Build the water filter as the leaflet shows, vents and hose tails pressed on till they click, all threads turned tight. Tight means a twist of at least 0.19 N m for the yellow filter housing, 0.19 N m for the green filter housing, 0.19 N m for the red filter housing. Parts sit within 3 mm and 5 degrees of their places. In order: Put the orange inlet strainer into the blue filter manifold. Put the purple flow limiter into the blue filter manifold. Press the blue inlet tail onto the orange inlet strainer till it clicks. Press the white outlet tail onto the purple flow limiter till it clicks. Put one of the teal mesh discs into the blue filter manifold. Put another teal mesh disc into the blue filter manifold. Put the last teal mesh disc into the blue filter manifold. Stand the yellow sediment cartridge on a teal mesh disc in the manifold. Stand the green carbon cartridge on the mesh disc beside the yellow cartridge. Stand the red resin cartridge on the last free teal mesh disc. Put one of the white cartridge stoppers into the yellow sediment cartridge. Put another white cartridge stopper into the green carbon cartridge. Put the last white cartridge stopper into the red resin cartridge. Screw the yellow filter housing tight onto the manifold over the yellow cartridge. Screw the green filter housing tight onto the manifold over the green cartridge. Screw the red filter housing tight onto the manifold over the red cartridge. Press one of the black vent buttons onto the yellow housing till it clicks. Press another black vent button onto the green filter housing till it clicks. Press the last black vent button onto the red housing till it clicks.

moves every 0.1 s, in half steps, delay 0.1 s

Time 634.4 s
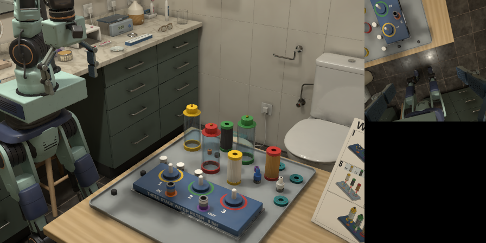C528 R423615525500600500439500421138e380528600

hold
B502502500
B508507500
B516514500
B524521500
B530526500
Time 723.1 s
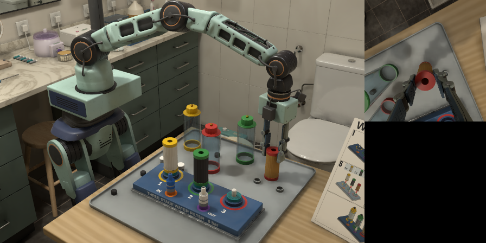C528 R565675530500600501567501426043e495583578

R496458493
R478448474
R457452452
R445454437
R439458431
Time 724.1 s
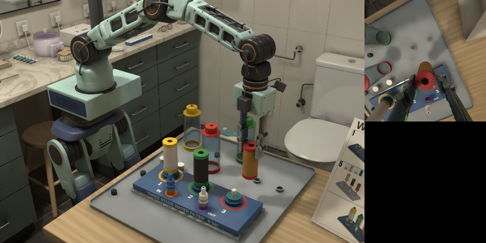C528 R542655504500600501567501426043e484572567

R453484445
R464494460
R475502471
R488504484
R496506496
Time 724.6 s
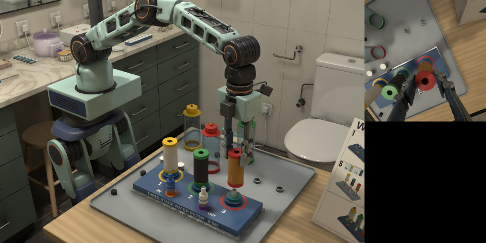C528 R532652492500600501567501426043e478573560

hold
hold
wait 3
R500502500
R499508499
R500514500
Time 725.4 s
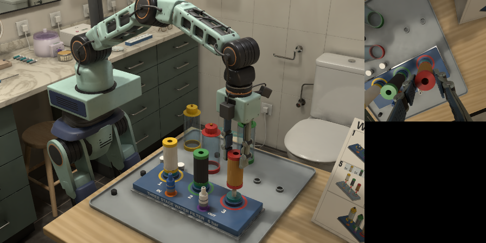C528 R532653492500600501567501426043e478573560

R501516499
R500516500
R500514500
R500516500
R500518500
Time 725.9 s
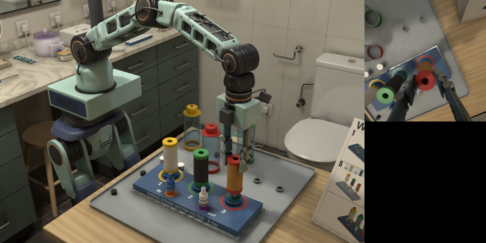C528 R532657491500600501567501426043e479574559

R500518500
R500514500
R500510500
R500506500
hold
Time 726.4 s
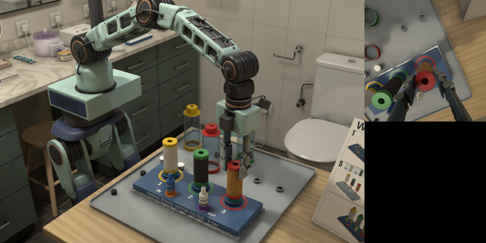C528 R532662491500600501567501426043e479575559

hold
hold
R500500500501500501514
hold
hold
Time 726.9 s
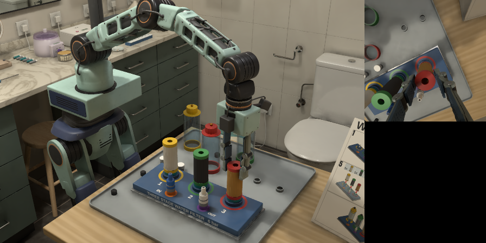C528 R532662491499600502567502426056e479576558

hold
hold
hold
R500478500
R499454501
R491432508
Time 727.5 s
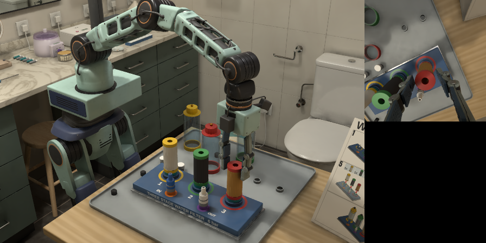C528 R532661491499600502567502426057e479576559

R483426522500496500484
R465446547500490500500e478422552
R449474571500486500500e469406571
R442498584500484500500e460410574
R439508584500484500500e455422565
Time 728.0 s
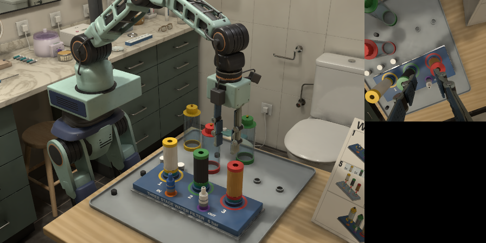C528 R525646501500600501572501430040e473559569

R437514582501484501500e453434558
R439514581501484501500e454444553
R442522581501484501500
R442532578501484501500
R445548575501484501500
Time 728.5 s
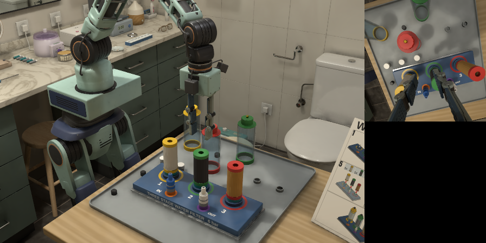C528 R508650523500600500582500442041e460541585

R452560565500486503500
R461574554501490501500
R471582542501492501500
R480584525
R490576515
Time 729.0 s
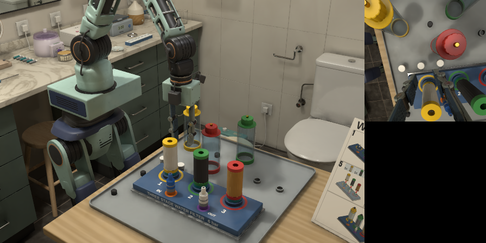C528 R496667539500600501588500452041e456537589

R494556508500498500500
R497538503
R499522501
R500510500
hold
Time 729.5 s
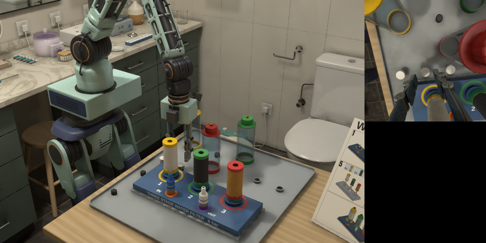C528 R494681541499600501589501454041e462542584

hold
R500512500e511508500
R500526500
R500530500
R500526500
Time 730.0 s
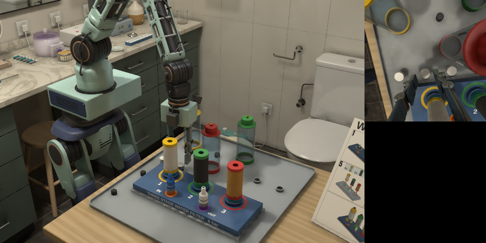C528 R495685541499600501589501454041e464544583

R500520500
R500516500
R500510500
hold
R500502500
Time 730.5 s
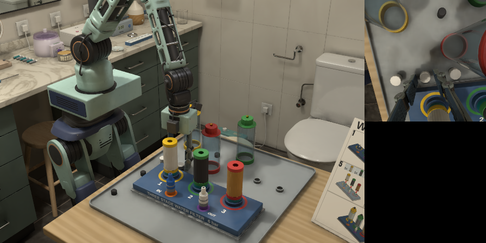C528 R494689541500600501589501454041e466546581

R500500500500500500481
R500500500
hold
hold
hold
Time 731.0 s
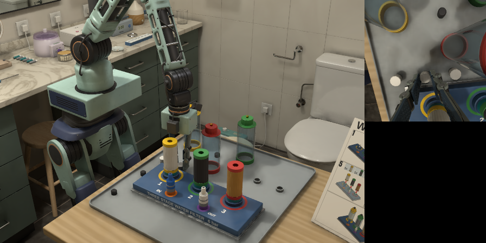C528 R494689541500600501589501454025e466546581

hold
R500480500500500500490
R500456500
R499432499
R499418499
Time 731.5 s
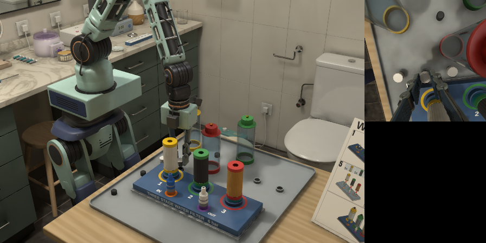C528 R494683541500600501589501454024e464544583

R499410496
R499406493
R496402490
R493404484
R489412471
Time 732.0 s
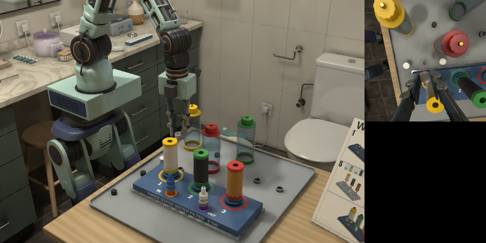C528 R494657539500600500589500454024e450534592

R485422459
R479448446e494500494
R474478441
R481504451
R488514467
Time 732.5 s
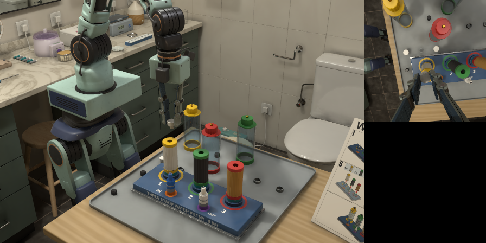C528 R489643527500600501589501454024e445533592

R495512486
R499508496
hold
hold
hold
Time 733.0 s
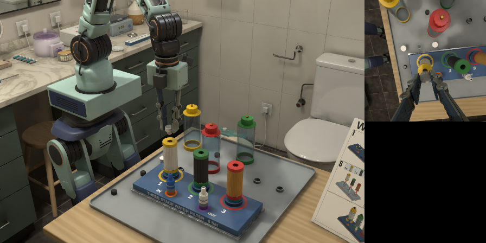C528 R488646524500600501589501454024e447534589

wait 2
R500512500
R499524501499500501500
R499526501
R501520501
R500516500
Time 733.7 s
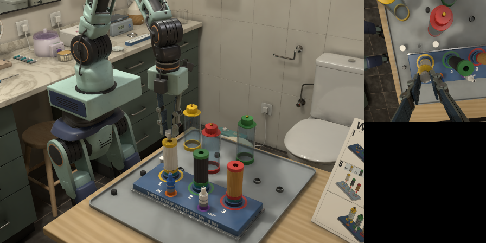C528 R488650524499600500589501454024e449535588

R500516500
R500514500
R500516500
R500520500
R500524500
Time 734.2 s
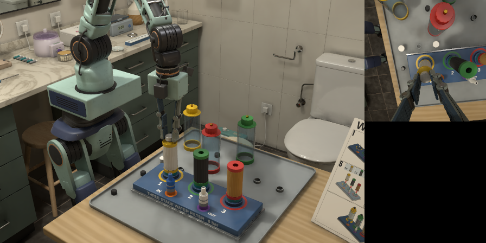C528 R488654524499600500589501454024e450535587

R500526500
R500526500
R500528500
hold
hold
R499514501
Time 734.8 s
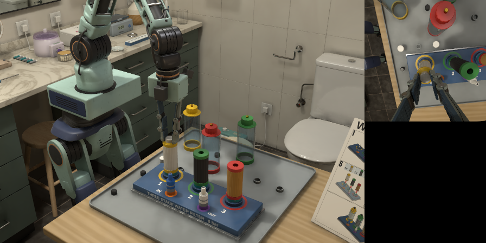C528 R488655524499600500589500454024e451536586

R499502501500500500514
R499500501
hold
R499500499
hold
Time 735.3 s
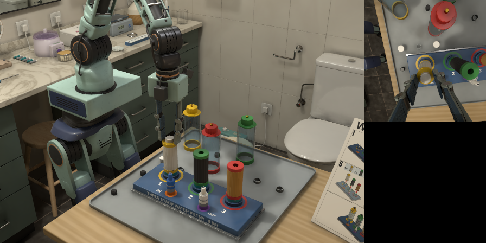C528 R488655524499600500589500454038e450536587

hold
hold
R500478500
R498456507500502500500
R492452535500506500500
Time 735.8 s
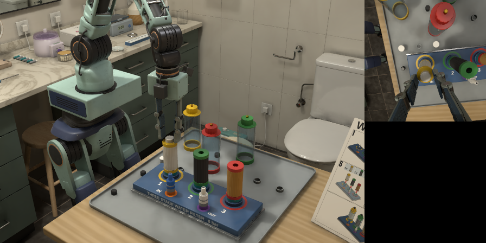C528 R488652524499600500589500453038e449535587

R486466566500512500503
R478492587501516499500
R477518591503516500500
R480550577503514500500
R486578558501510501500
